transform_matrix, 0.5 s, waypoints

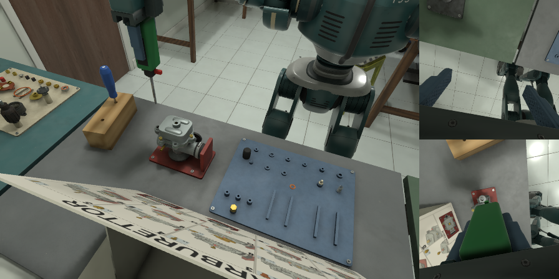R 431 -435 301, 1 -2 -100, -100 -2 -1, 42. L 331 366 308, 0 0 -100, 0 -100 0, 110. Base. Camera 861 -113 563, -63 -25 -73, -37 93 0
right matrix: 0.016 -1.000 0.008 0.431 -1.000 -0.016 -0.016 -0.435 0.016 -0.007 -1.000 0.301; gripper: 0.042
left matrix: 1.000 0.001 -0.001 0.331 0.001 -1.000 0.000 0.366 -0.001 0.000 -1.000 0.308; gripper: 0.110
base: 0.000 0.000 0.000

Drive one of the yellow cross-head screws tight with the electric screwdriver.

right matrix: -0.016 -1.000 0.001 0.422 -1.000 0.016 -0.004 -0.393 0.004 -0.001 -1.000 0.286; gripper: 0.032
left matrix: 1.000 0.001 0.000 0.331 0.001 -1.000 -0.001 0.366 0.000 0.001 -1.000 0.307
